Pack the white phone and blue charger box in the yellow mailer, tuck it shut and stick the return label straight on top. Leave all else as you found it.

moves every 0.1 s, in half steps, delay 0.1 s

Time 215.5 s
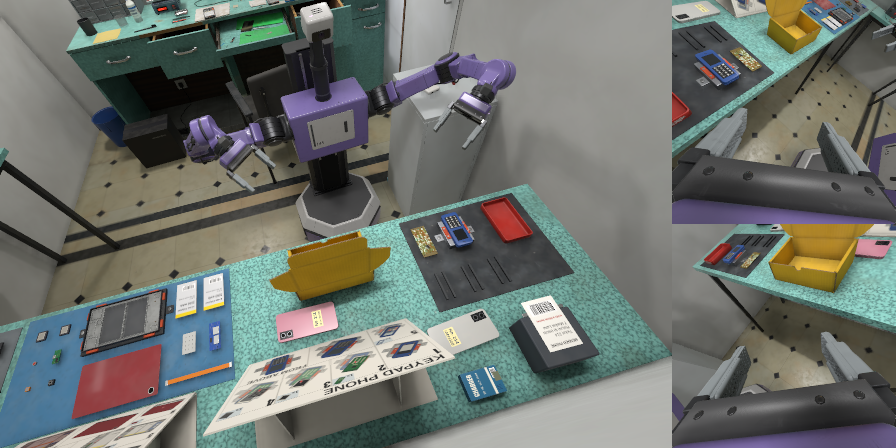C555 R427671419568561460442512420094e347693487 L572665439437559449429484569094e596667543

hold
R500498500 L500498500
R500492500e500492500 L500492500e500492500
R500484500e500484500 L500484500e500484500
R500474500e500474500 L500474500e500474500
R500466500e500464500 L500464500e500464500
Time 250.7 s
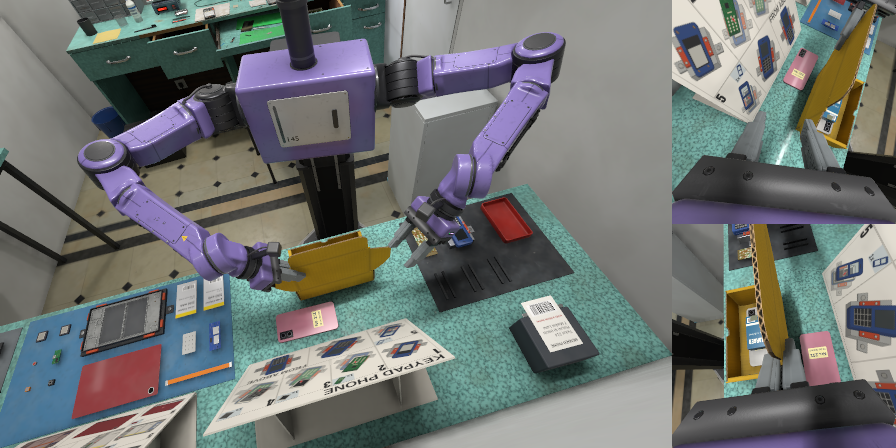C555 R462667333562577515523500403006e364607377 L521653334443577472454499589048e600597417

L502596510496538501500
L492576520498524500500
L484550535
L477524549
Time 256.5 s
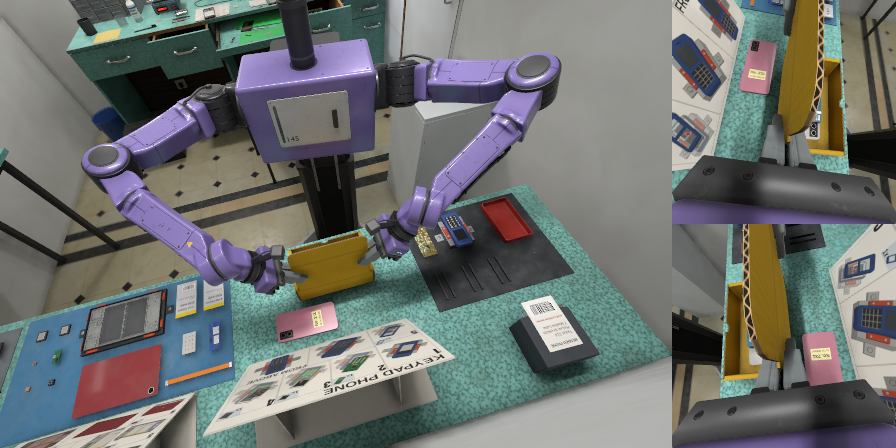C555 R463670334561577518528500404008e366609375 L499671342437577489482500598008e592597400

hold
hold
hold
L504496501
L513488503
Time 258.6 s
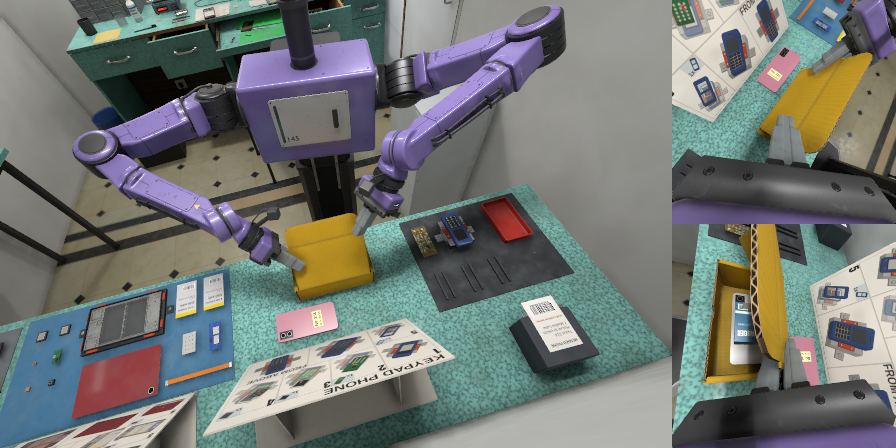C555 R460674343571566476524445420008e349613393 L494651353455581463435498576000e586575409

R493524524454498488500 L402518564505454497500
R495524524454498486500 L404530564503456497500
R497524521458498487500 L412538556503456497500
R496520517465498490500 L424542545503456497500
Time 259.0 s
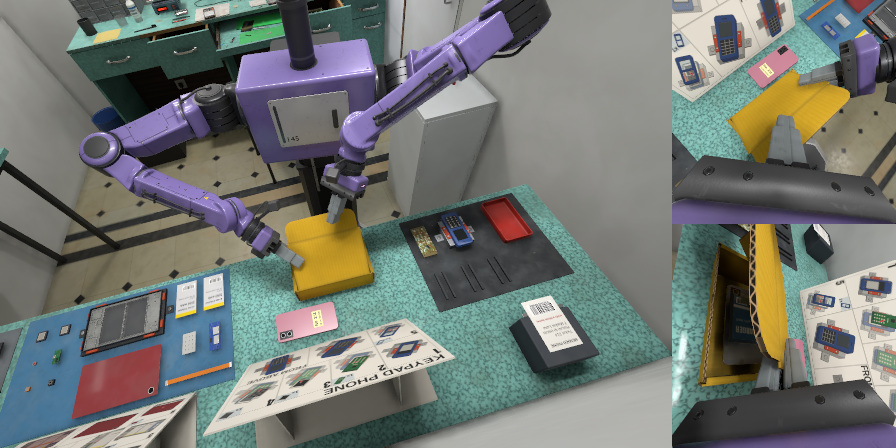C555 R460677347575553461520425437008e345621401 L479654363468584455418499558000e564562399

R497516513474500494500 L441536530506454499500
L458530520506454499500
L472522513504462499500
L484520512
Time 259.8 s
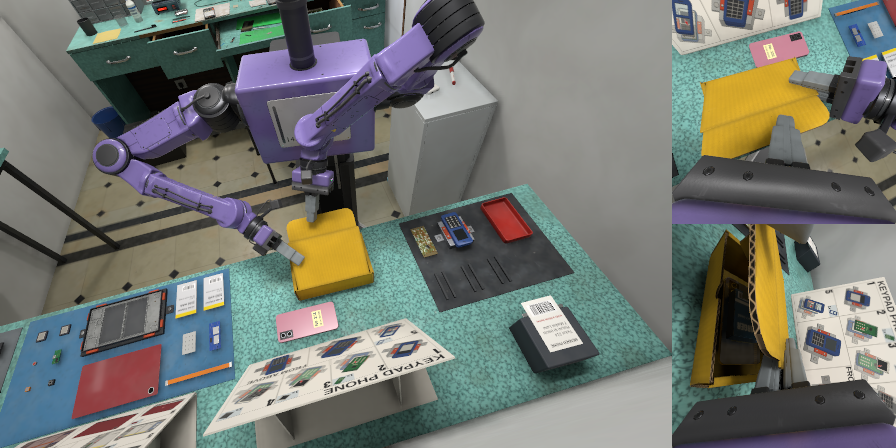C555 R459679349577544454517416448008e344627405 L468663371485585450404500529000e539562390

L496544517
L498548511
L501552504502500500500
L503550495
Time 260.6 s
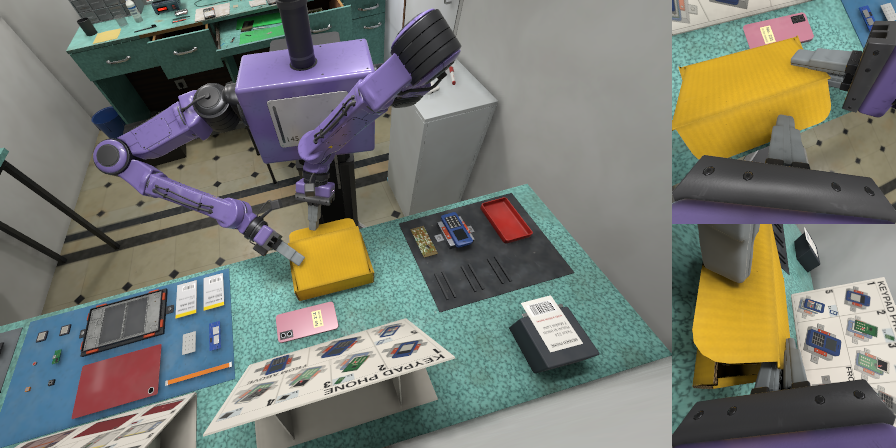C555 R459680349577544453517416449008e344627405 L468677371484585450404499529000e531568384

L512532471
L509524477
hold
hold
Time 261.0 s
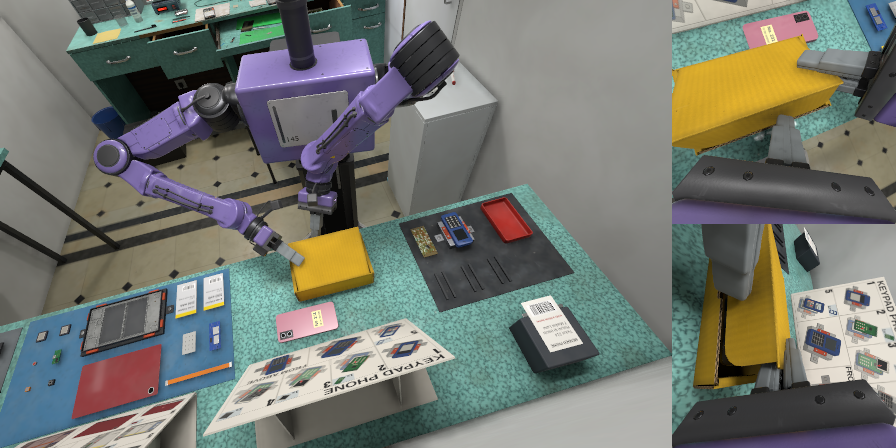C555 R459680348577544453517416449008e344627405 L469681368484585450404499529000e531571382

hold
hold
R501502506493498497500 L499514496e487504497
R500508508487498497500 L497522497
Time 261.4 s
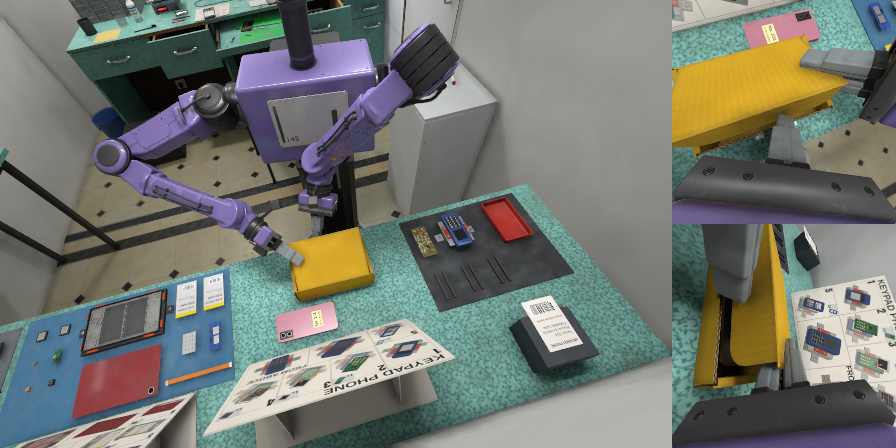C555 R459680348576544453517416449008e344628405 L469681367484585450404500529000e531571382

R500512510480498494500 L495530497
R499514513476498495500 L496530499
R501514512476498493500 L496526501
R501514512476498495500 L499520502
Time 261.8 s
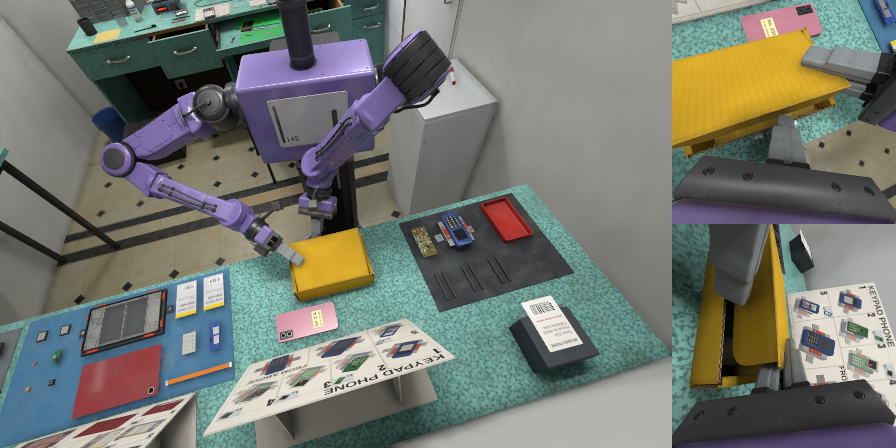C555 R459681349578536448514410460008e344633409 L468686368485586451404500529000e527573380

R500512510
R500508508491498498500
hold
hold
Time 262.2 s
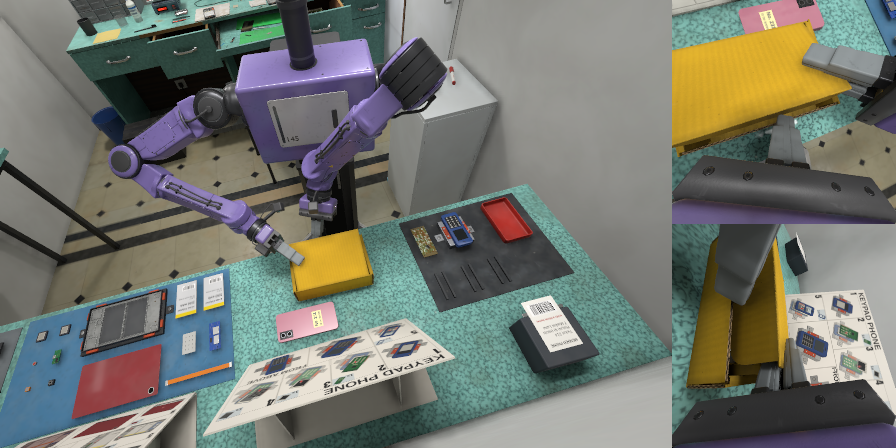C555 R459682349578531446513407466008e344637413 L468687368485586451404500529000e526574379

hold
hold
R501506506496498499500 L495486514
R501508506494498499500 L492470529
L491438531
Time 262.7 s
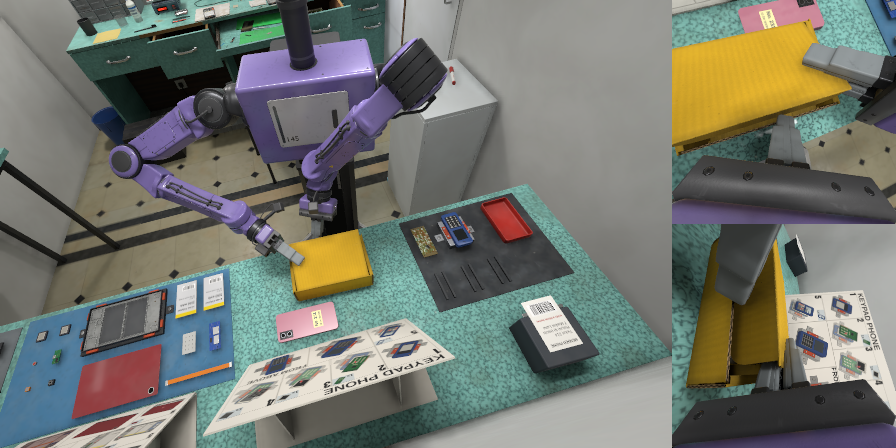C555 R459683350579530446513406467008e344638413 L468687369485586451404499529000e526574380

R501506504496500499500 L496414519
L511410487
L529428456e576458535
L544460432
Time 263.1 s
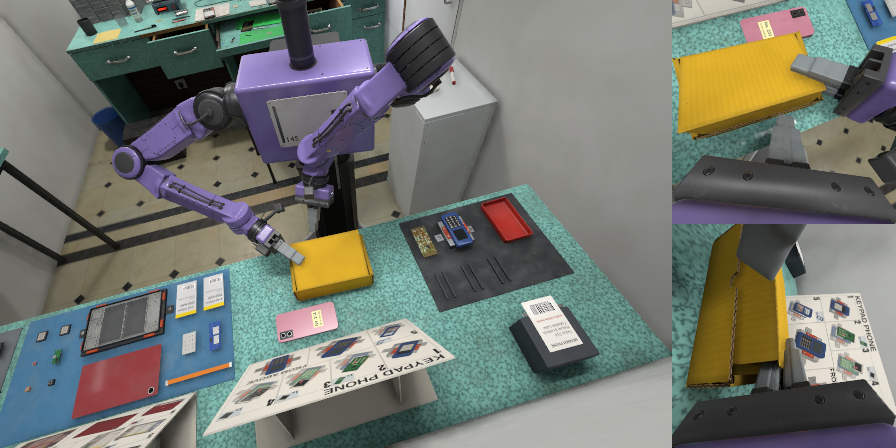C555 R459683350579528445512405470008e344639414 L467675371485586450404500529000e534566385

L548494425
L537526440
R500502500500500500511 L522544462
L508540484
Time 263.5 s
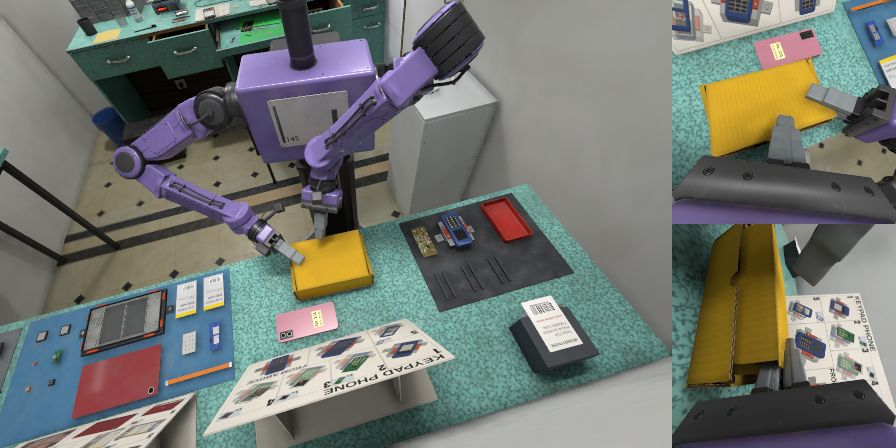C555 R459683350579528445512405470008e344639415 L473673361485586451404499529000e541566386

hold
hold
R500498500
R496492501
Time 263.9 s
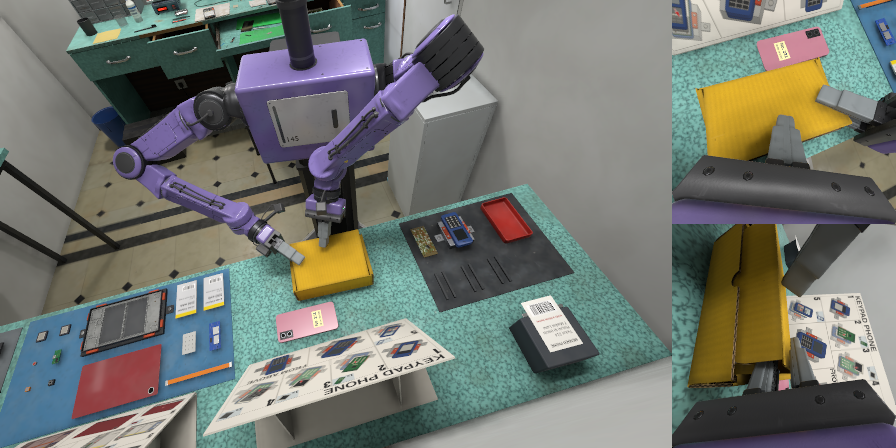C555 R459684350579528445512405470019e344639415 L474677359485586451404500529000e540569383

R492488502500500500512
R481484505
R470490511
R455486517
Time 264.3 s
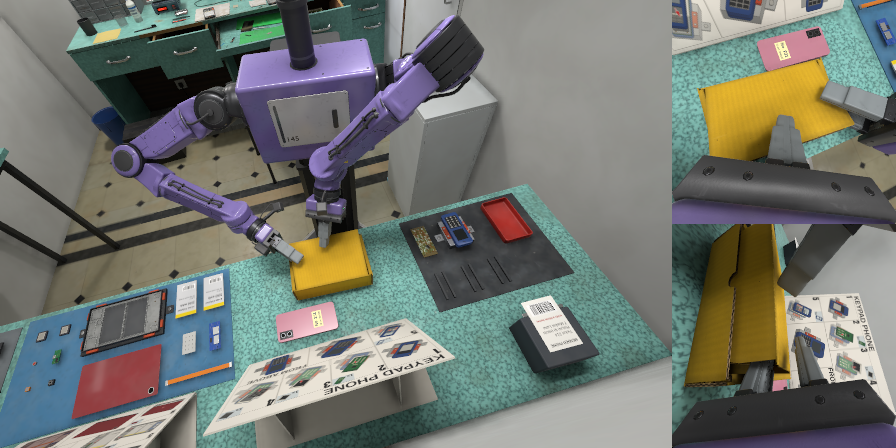C555 R457682351579528445512405470031e343637416 L475678359485586451404500529000e540569383

R442486524
R433484528
R434484532 L500502502
R453488526
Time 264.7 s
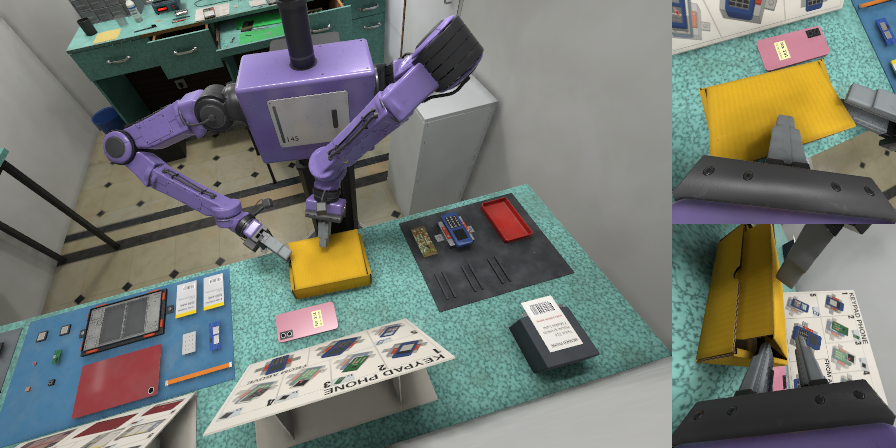C555 R448680354579528445513405470031e339625423 L474678359485586451404500529000e540569383

hold
R491498506
hold
hold
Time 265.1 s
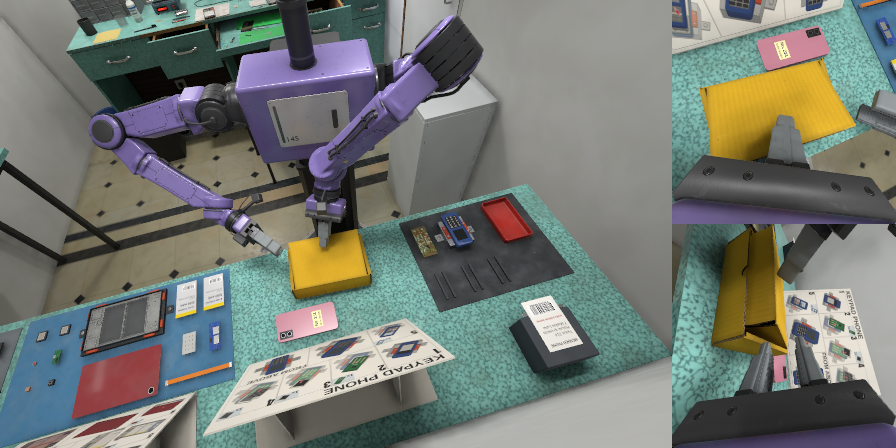C555 R443679357579528445512405470031e339619423 L475678360485586451404500529000e540569383

hold
hold
L499514506
L498528511
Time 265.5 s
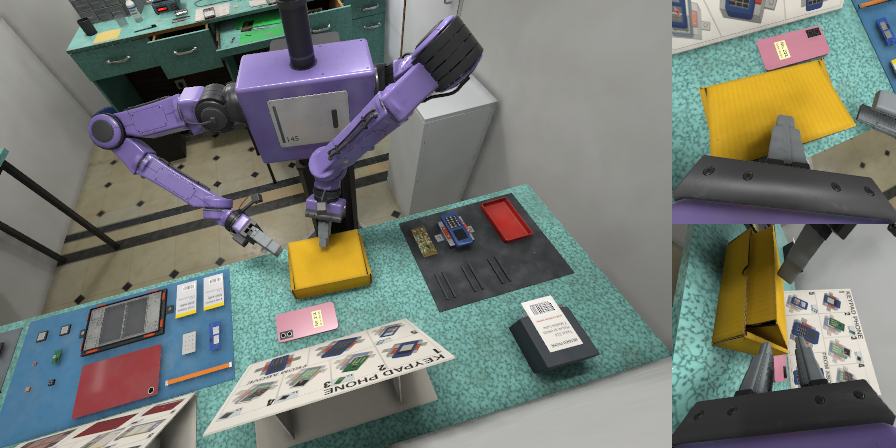C555 R443679357579528445512405470031e339619423 L474678360485586451404500529000e540569383

L497542513
L497546513
L498538509
L499530506
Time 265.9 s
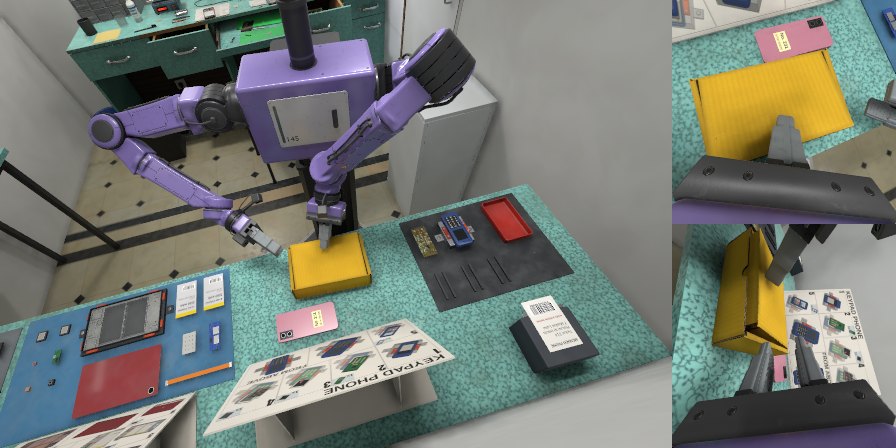C555 R443679357579528445512405470031e339619423 L474684361485586450404500529000e536574380

L501522504
L501518504
L500512502
hold
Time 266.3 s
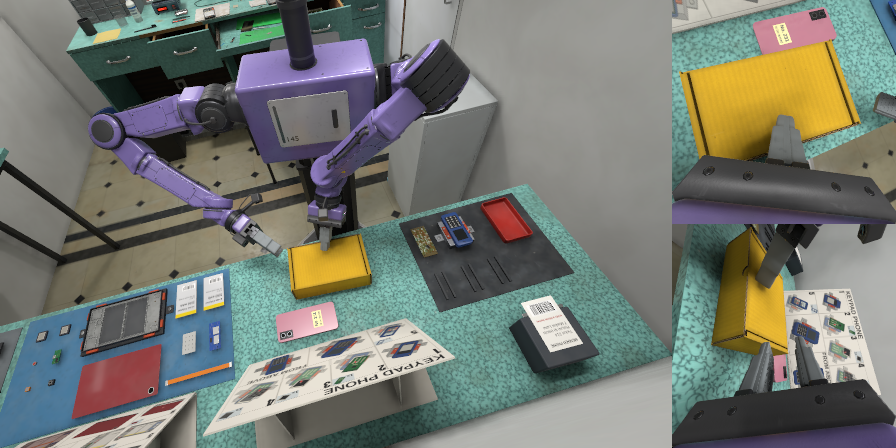C555 R443679357579528445512405470031e339619423 L474688362485586450404500529000e535576378

L500504500
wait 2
R502486473506506499500 L536480485498506490500
R504476448511514495500 L573458470496512482500e547444544
R508478430519522492500 L609446456492518475500e568428564
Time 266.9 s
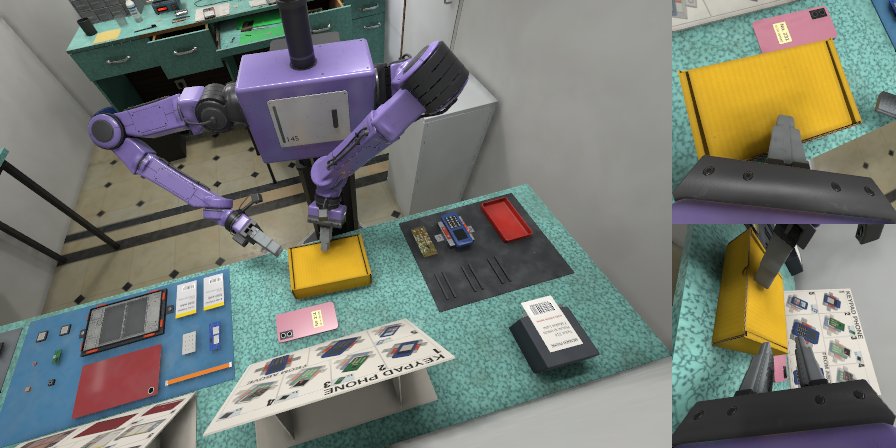C555 R443678355578528445512406469031e339620423 L476687361486586450405502530000e538573380

R511492432523528486500 L624450452492522473500e572430569
R511504442527534485500 L635462454491524471500e566440569
R509512451529536485500 L639470453490524467500e555448567
R509514461531538484500e514538470 L643478454490526465500e546456565
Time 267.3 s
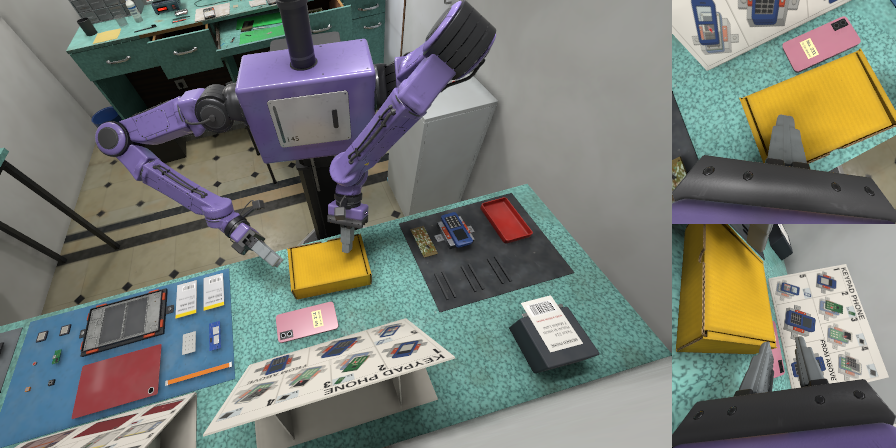C555 R444676344571530437499410457031e340628420 L495679354492585447410517541000e549563391

R509514467532538486500 L646482457489526463540
R509510475532538486500 L651486460489528463540
R508508480532538486500 L651490462489526462540
R507506484531538484500 L652492464489526462518
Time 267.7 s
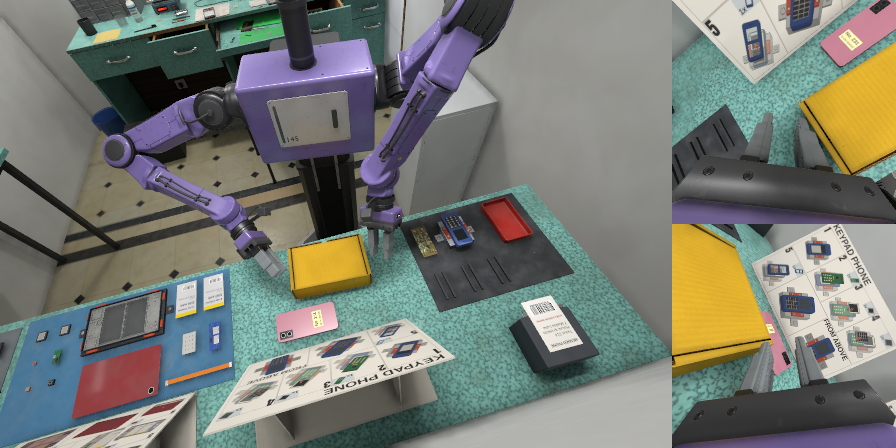C555 R446678339560536429482419444031e342634415 L518676346499582443422535552054e556558400

R507504486531538484469 L652494466489526462500
R505502488529538485500 L650494467489526463500
R506502492529538485500 L653494468490526465500e547504532
R507502494529538485500 L653494468490524465500e551508531
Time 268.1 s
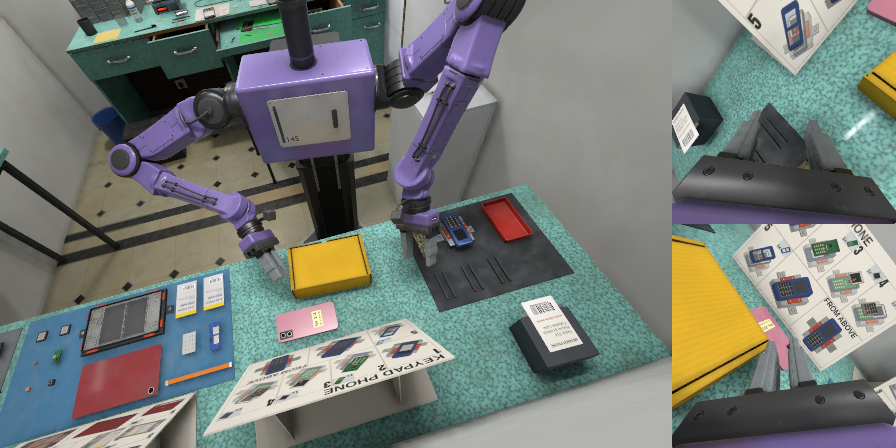C555 R446679337548543424463432437000e345639411 L541675341506578438439552559058e564558406

R507502496531538484500 L653494468490524467500
R506502499531538484500e530542472 L650494467492522467500
R506500501531538484500 L650494467493520469500
R507500503529538485500 L650494465493520471500
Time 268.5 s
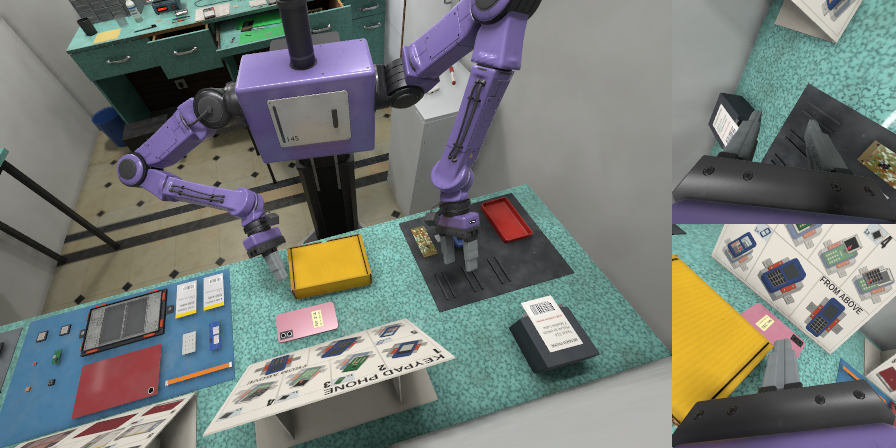C555 R448679336537552423444446437000e349645407 L565674335511573433458565563058e573561411

R507498503529538485500 L649496461491520471500
R508498506529538485500 L646500455492520473500
R506498509532538486500 L640504449492520473500
R506498509532538486500 L611514447493516477500
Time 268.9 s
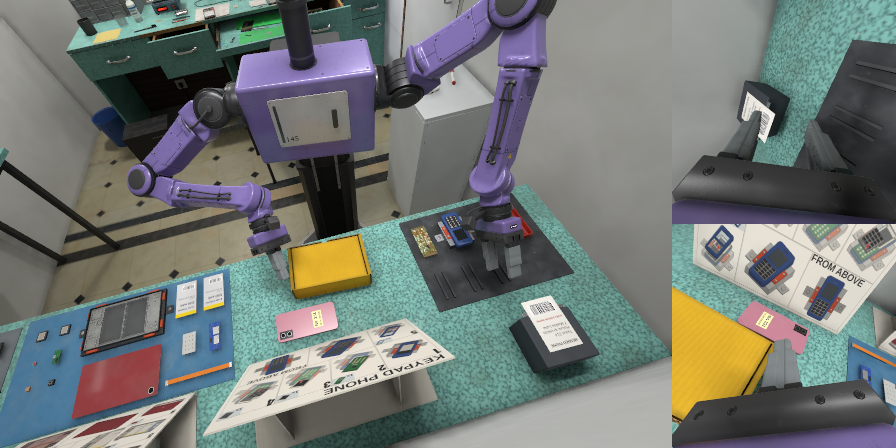C555 R449679337526562426428462443000e355650401 L588674328514568428475573564058e584568416

R506500509531538484500 L578524449495512481500
R505498511529538485500 L540522462
R505498511529538485500 L517514477
R503496514529538485500e536516469
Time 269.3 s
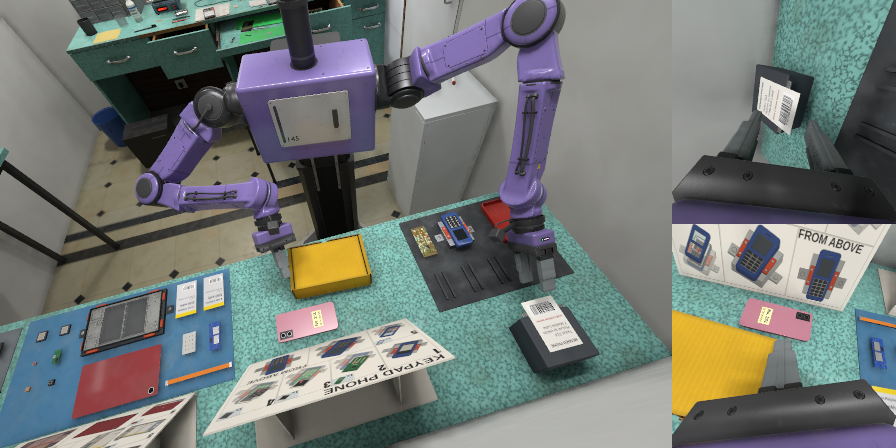C555 R450679338517572432414477454000e360652395 L601677321515565426487576564058e589575413

R504496518531538484500
R505496521531536484500 L500500500498500500500
R505496523531536484500 L500500500
R505494523526532488500
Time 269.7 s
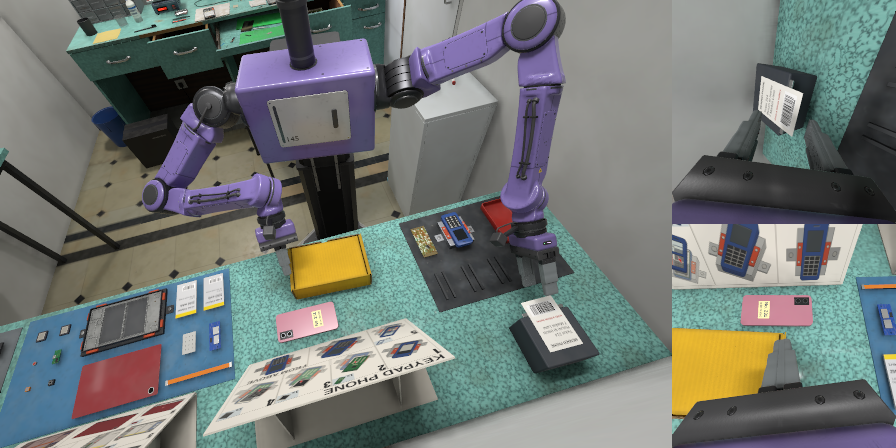C555 R450678341511581442405491470000e366654391 L601677320515565425487576563058e589576413

R504494526520526491500
R501496520513516495500
hold
R499498504
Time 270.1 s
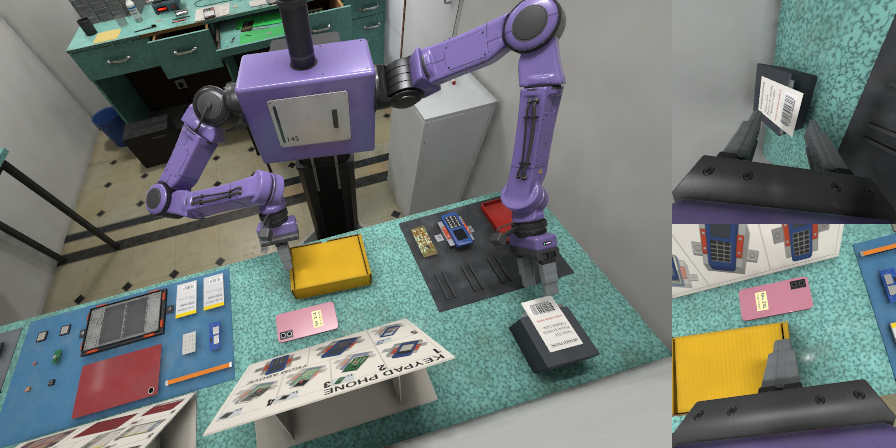C555 R451677344508586450402499482000e368654389 L601677320515564425487577563058e589576414

R500498502502502500500
hold
hold
hold
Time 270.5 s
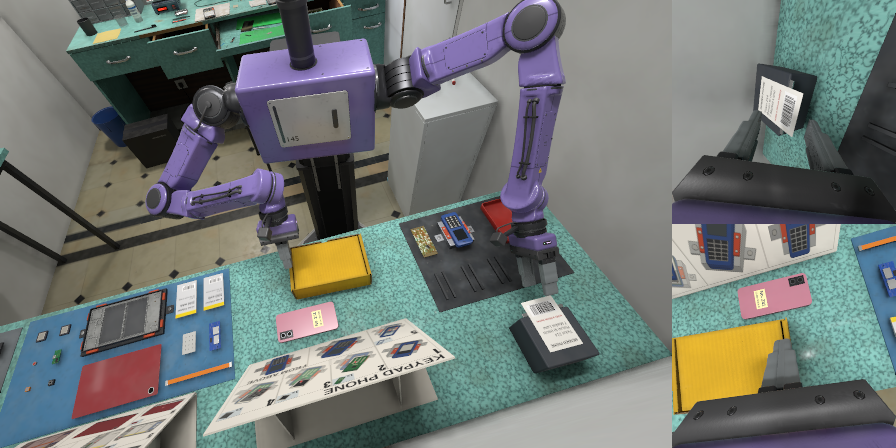C555 R451677345508587451401500484000e368654388 L601677320515564425487577563058e589576414

L504516481
L510530463
L512538454500498500500
L511534458
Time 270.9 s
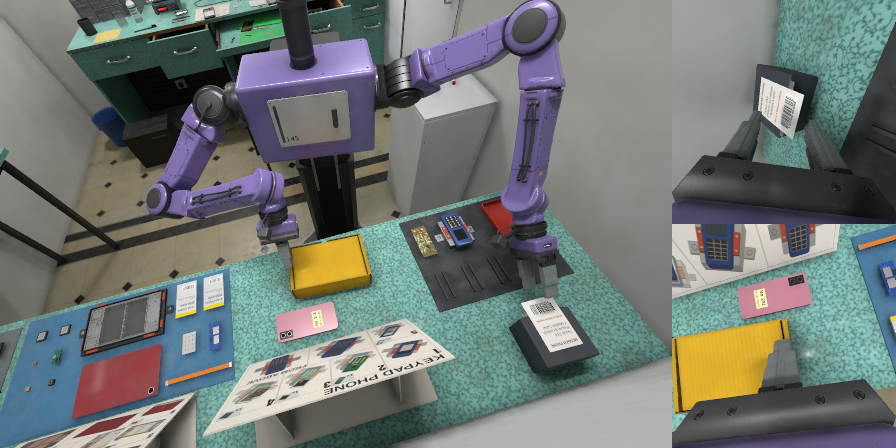C555 R451677345508587451401500484000e368654388 L601680317515564425487577563058e590580410

L508522473
L503510487
hold
hold
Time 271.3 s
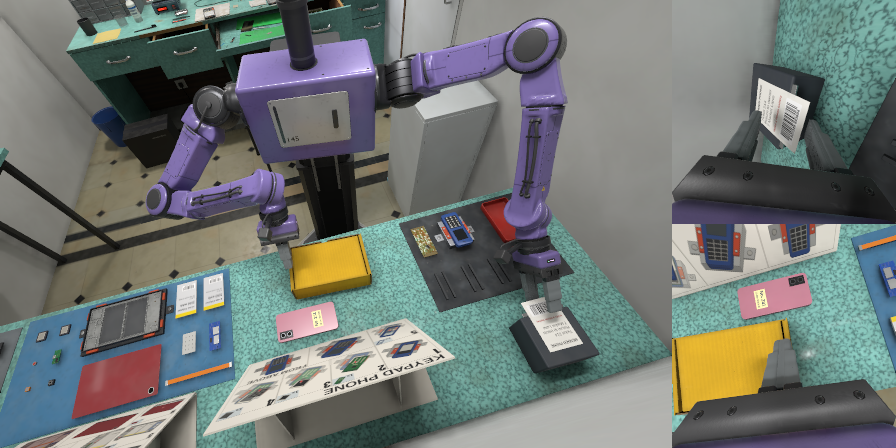C555 R451677345508587451401500484000e368654388 L603683313516564425487577563058e590583406

hold
L500500500500500500460
L500500500500500500460
L500500500500500500460
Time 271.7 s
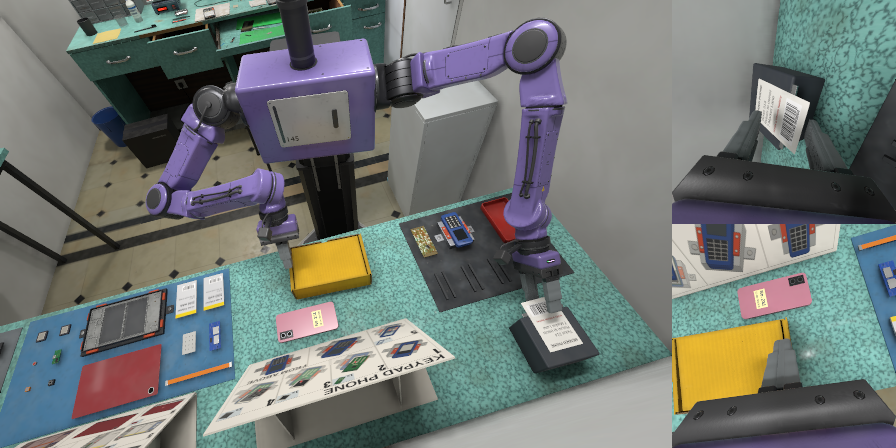C555 R451677345508587451401500484000e368654388 L603684313516564425487576563042e590583407

L502494491498500499473
hold
L501506496
L500510500
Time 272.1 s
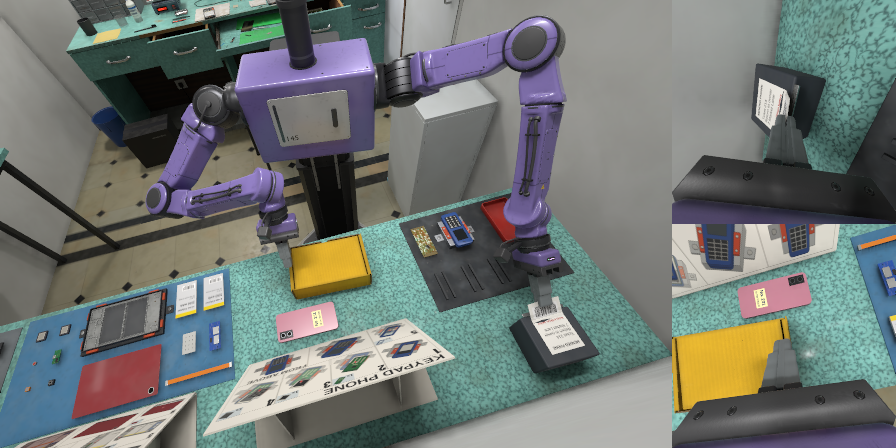C555 R451677345508587451401500484000e368654388 L603682313516563424487578562000e590583407

L500496502
L499476506
L496448511
L495420515
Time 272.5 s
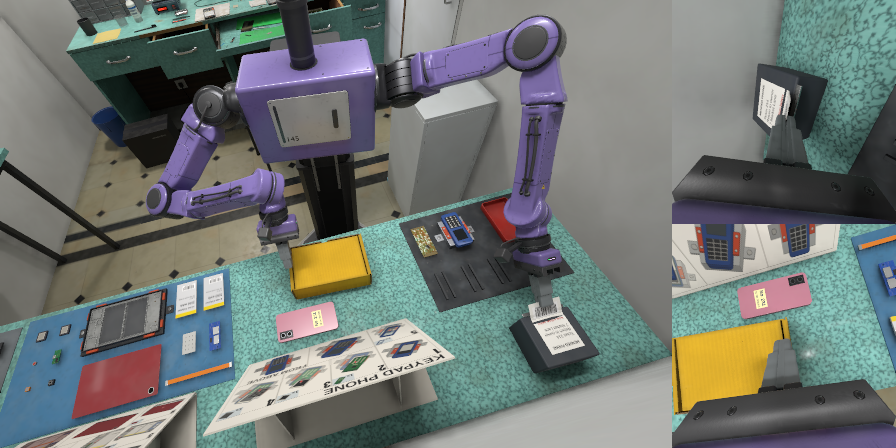C555 R451677344508587451401500484000e368654388 L603681312516564425486577563000e589580408

L494404520
L492402520502502500500
L477408514507514503500
L453418511513528503500
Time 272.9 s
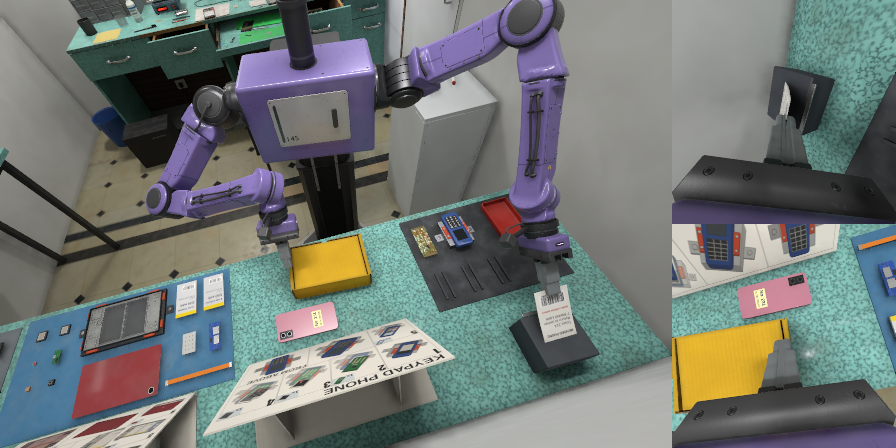C555 R451677345508587451401500484000e368654388 L602666316515564425487577563000e585569415

L426430515515540505500
L402444521517544504500
L391458526515544503500
L391470528515542501500e484476526
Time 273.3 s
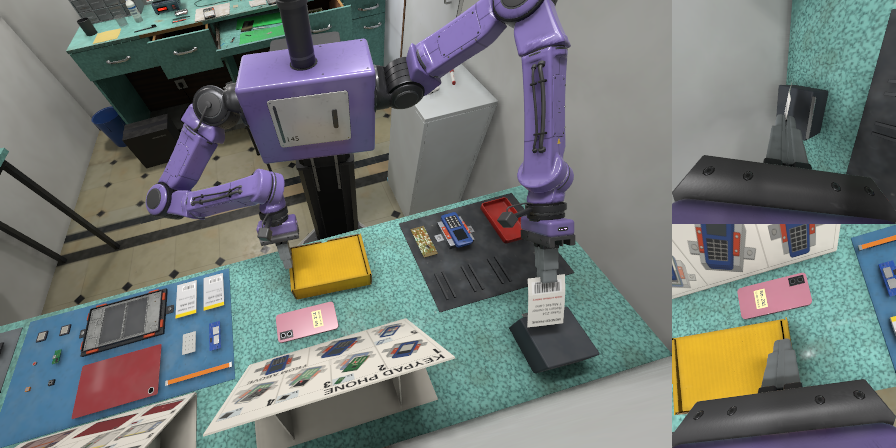C555 R451677345508587451401500484000e368654388 L591656318500570429499571570000e583564423

L388480530513542501500e466466512
L379486537513544501500e446454496
L368490539511548502500e432450489
L360494543508550500500e429454486
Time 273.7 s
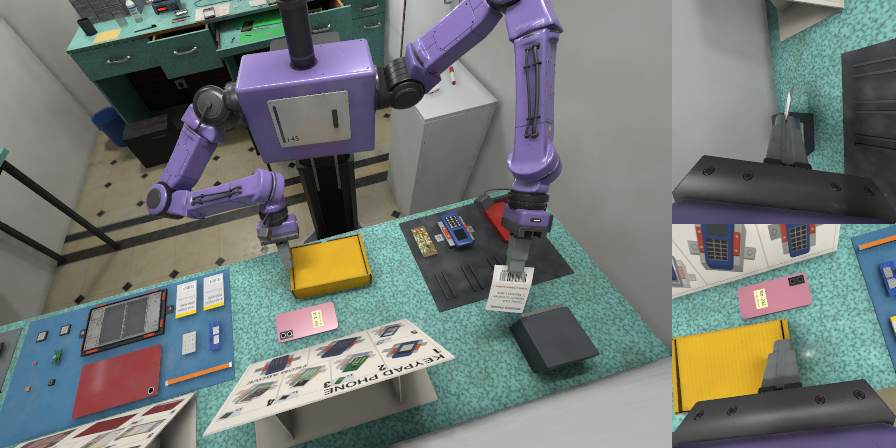C555 R451677345508587451401500484000e368654388 L573652323485575436515566574000e576558424

L357498546506552501500e438462488
L357504546502552500500e453474491
L357508546500552502500e476486493
L359514546499552502500e498502492
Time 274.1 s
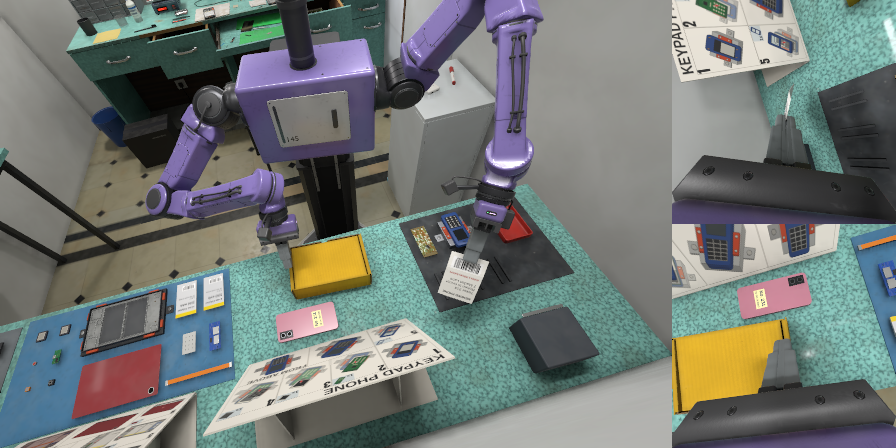C555 R451677345508587451401500484000e368654388 L554652329470577443532564570000e569553423

L359516546495552505500e518514490
L360520543493550506500e533524482
L362522541492550508500e541534474
L363522538490550511500e549546462
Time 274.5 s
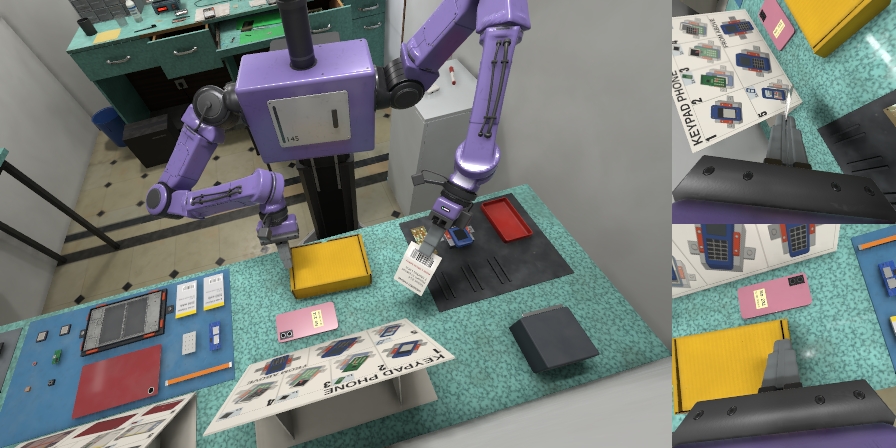C555 R451677345508587451401500484000e368654388 L529655337453575453551566555000e571555420

L365524538489548513500e551556453
L369526535487548515500
L370528535488546517500
L374530534488546519500
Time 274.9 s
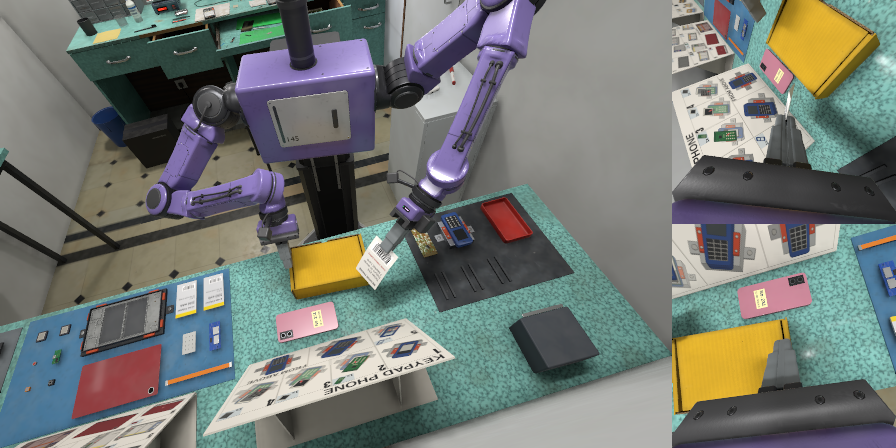C555 R451677345508587451401500484000e368654388 L508659343438569464559572537000e578565412

L377532535489546521500
L380536539489546523500
L390536540491542523500
L408532536492534520500
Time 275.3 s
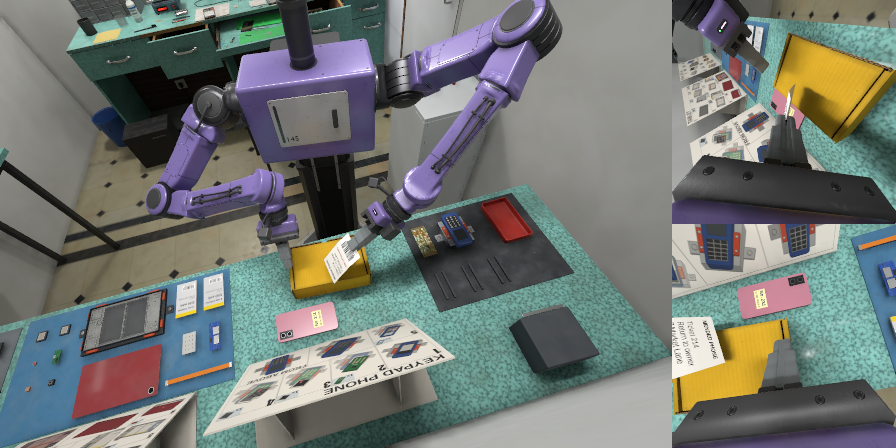C555 R451677345508587451401500484000e368654388 L489664349424560477558580518000e582579399

L433524530493524516500
hold
hold
hold
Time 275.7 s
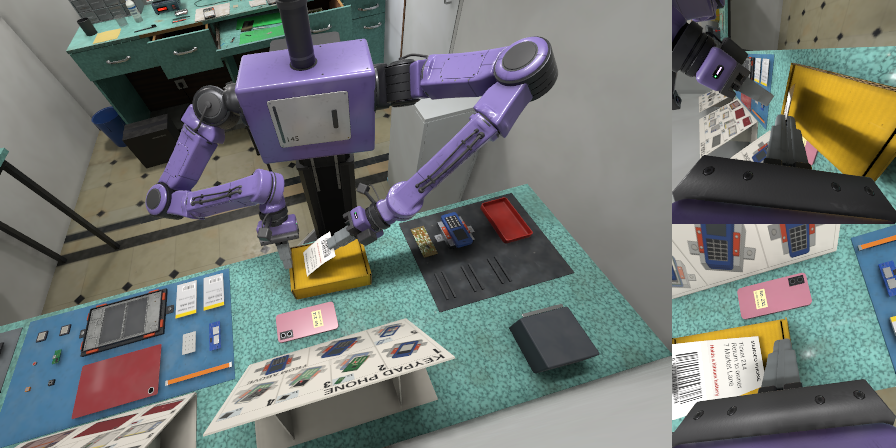C555 R451677345508587451401500484000e368654388 L479668353417554486553584508000e583588393

hold
L498500500
L498502500
L498512500500502500500
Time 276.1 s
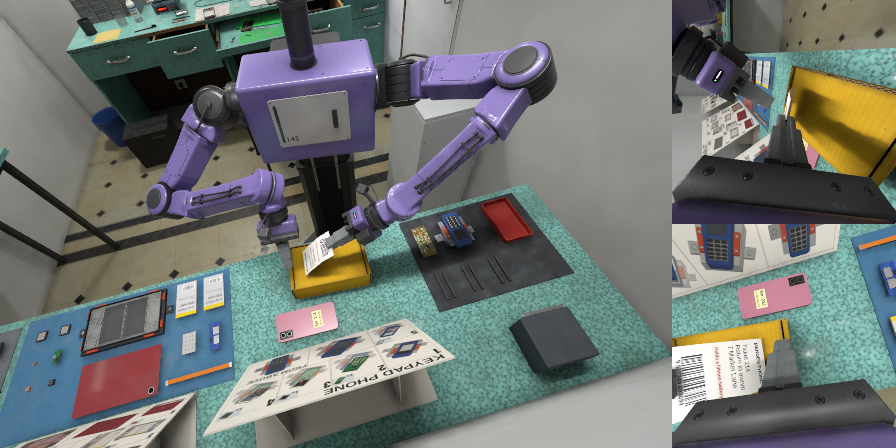C555 R451677345508587451401500484000e368654388 L478668354416553486553585508000e583588393

L500524502
L513540503
R504502501 L528554504
R530506507 L536566506
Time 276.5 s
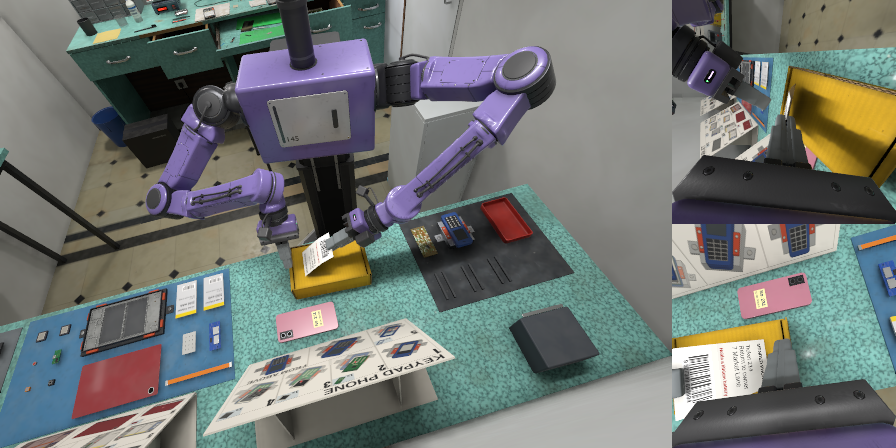C555 R451677345508587451401500484000e368654388 L479672354416553487553585508000e584592392

R561512514 L536570506
R589514520e580518455 L528566506502500500500
R602518523 L521554503
R602524525500502500500 L511536502
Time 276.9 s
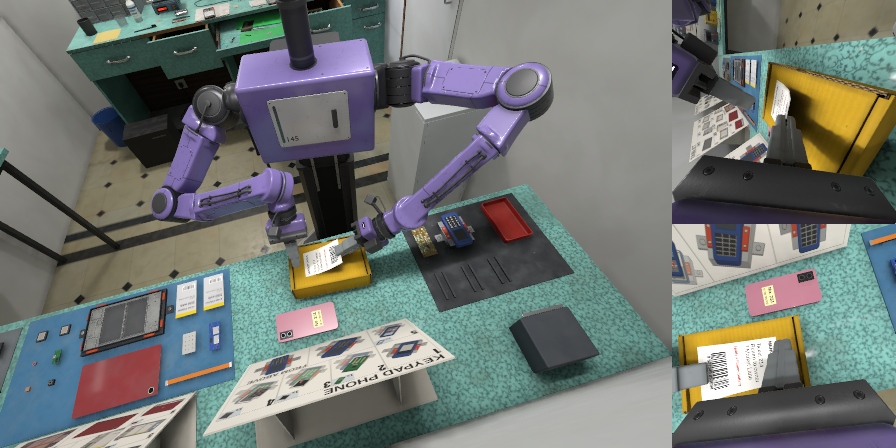C555 R460679347508587451401500484000e378656382 L484683355416553487552585508000e587600392

R596532525 L504518501500500500500
R572540520
R546546514 L502506501502500500512
R522536505 L502502501
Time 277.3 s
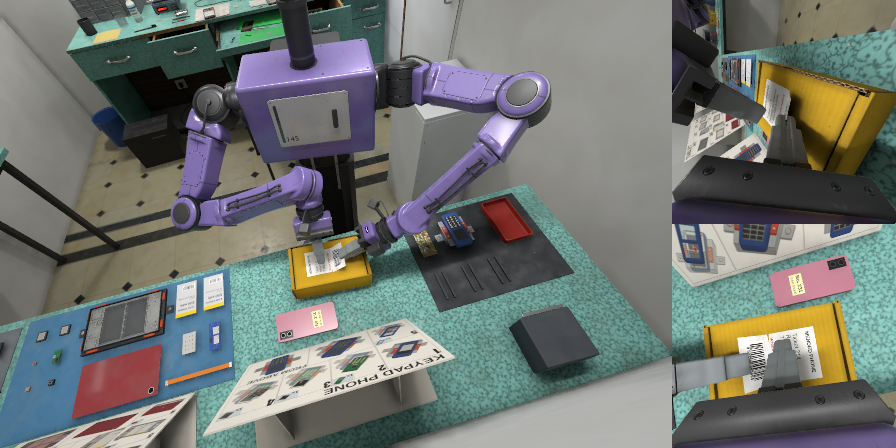C555 R474684350507587451401499485000e390659378 L485685355416552487552585507000e588603392

R509522502500500498500 L504498501
L524490505
L547486507
L563494496
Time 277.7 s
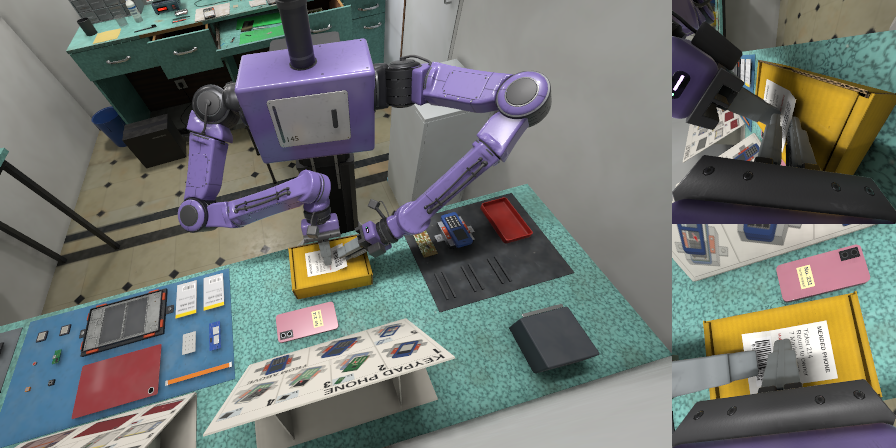C555 R476687350508586450401500485000e391660379 L487685355416553488552585508012e589600394

L559506482500500500488
L542520478
R500506500 L523524484
L509520494
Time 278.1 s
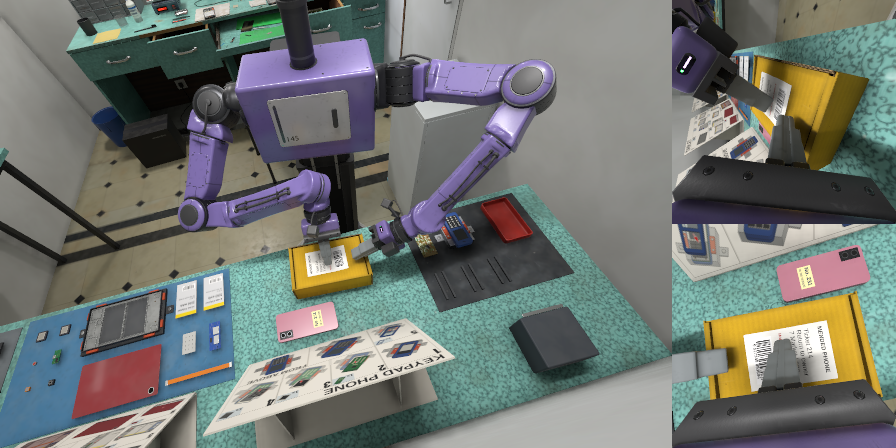C555 R476687351507586450401500485000e391660379 L495686353416553488552585508000e590600396

R500506500500500500540 L501512498
R500506500500500500540
R500506500502500500540
R501506496502500500540
